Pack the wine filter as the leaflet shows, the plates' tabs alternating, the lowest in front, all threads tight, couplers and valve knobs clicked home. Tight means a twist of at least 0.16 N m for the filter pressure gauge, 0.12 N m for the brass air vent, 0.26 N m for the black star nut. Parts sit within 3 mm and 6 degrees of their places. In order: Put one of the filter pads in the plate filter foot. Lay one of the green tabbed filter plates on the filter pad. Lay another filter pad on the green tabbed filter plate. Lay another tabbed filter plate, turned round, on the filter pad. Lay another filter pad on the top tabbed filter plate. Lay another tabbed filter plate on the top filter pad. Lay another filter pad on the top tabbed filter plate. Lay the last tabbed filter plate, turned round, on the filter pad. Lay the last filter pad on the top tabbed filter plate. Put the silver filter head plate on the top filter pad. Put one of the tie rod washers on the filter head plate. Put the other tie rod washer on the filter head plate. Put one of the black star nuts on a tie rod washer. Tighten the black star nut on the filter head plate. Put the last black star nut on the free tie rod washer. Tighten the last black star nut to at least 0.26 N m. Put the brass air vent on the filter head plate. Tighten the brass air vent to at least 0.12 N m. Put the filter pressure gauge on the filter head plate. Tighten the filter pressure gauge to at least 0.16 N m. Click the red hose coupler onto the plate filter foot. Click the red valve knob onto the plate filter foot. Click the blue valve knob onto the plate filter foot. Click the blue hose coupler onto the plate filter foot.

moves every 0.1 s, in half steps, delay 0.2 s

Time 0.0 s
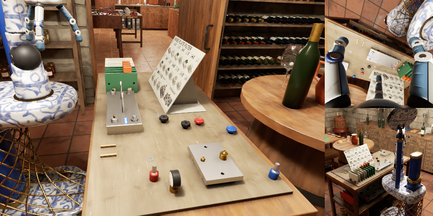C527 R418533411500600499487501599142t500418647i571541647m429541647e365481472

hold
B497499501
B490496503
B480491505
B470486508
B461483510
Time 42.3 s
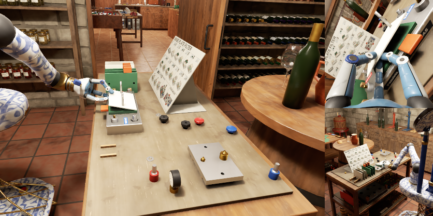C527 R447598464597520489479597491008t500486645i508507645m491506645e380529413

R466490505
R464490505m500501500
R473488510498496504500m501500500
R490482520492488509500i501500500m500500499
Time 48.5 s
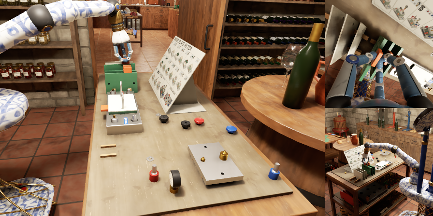C527 R454576532521598506521501402003t500486646i503505645m494506643e385525470

R445420432560496490500
R440438412566488496500
R446458390567486503500
R452470374564486510500e457582290
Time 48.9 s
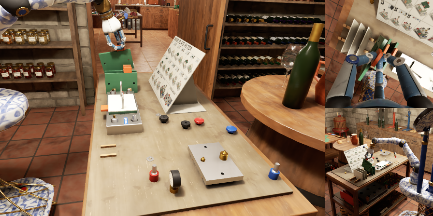C527 R447559525530590532521527406003t500486645i503506645m493505643e377510443

R462482364561492515500e465630307
R468494359555500517500e454642337
R475506359546508516500e440632368
R481514360541516515500e430630392
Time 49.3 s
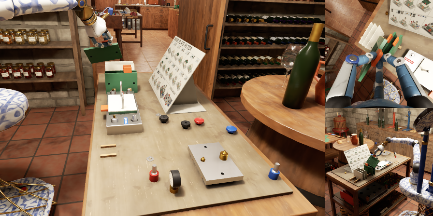C527 R437553502523568570525565428003t500486646i503506645m493506643e366521401

R487520361536524511500
R492526362532532509500
R495530365528538507500
R497534365525542504500
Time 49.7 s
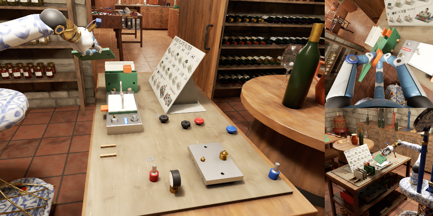C527 R433555474527547584511585448003t500486646i503506645m494506643e351546376

R501538367523546501500
R503540369522550499500
R506544374519554496500e393536490
R510548376518556494500
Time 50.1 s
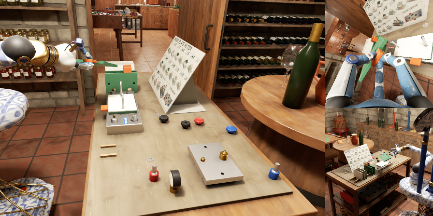C527 R433561445551533579496593464003t500486646i503506645m494506643e328561367

R514554378517556490500
R515558379516558488500
R516564384513558488500
R518570390513556488500
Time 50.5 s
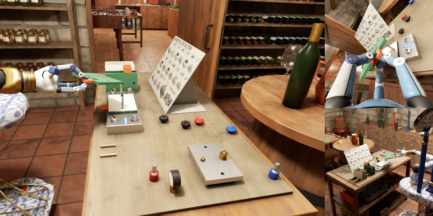C527 R436571419580520557490598481003t500486646i503506645m494506643e307569366

R521582397512552486500e496498501
R522592405510550487500e512518499
R517598425507540490500
R514598448507530492500
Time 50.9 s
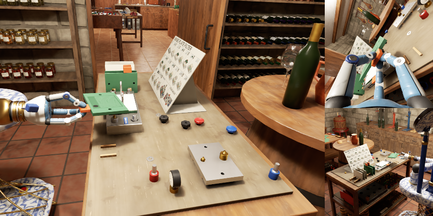C527 R440585395597507524494600494003t500486646i503506645m494506643e300571367

R510580473504518495500
R506558491503508498500e505560514
R502532499
hold
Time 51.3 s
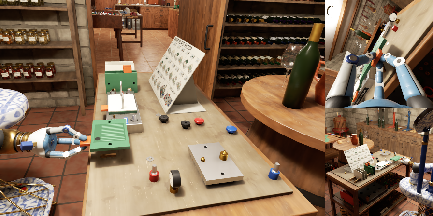C527 R443604382600500502500600500003t500486646i503505645m494506643e303584368

hold
hold
hold
R497514502499500498500e499516506
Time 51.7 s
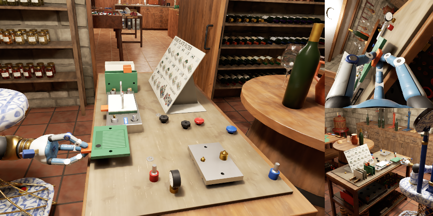C527 R443608382600500501500600501003t500486646i503505645m494506643e303589369

R494530502499500496500e496530511
R494534502499498496500e496532511
R494532502499498496500e500520507
R497524502e504506502
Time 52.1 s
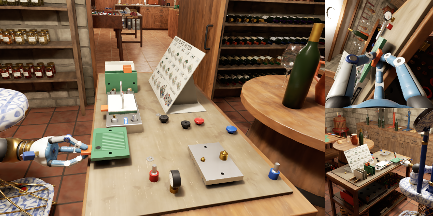C527 R443611382600499501501600500003t500486646i503505645m494506643e302592370

R500516503e506498498
hold
hold
hold
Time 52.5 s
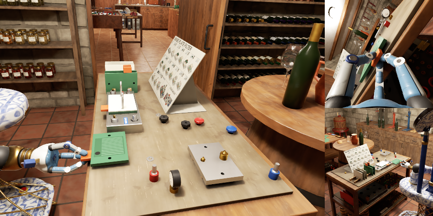C527 R442616382600497502503600499003t500486646i503505645m494506643e303594371

hold
R500500500t500517491i480486484m518488487
Rt500499500i499500500m501500500
Ri501500500m499500500
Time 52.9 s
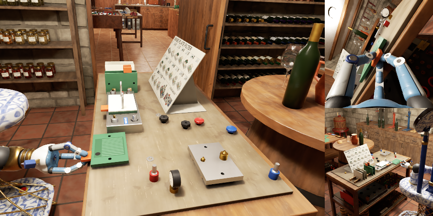C527 R442616382600497502503600499003t500486646i503505645m494506643e303593371

Rt500499500i501501500m499501500
Rt500499499i501501499m499501499
Rt500498499i501501499m498501499
Ri501500499m499500499
hold
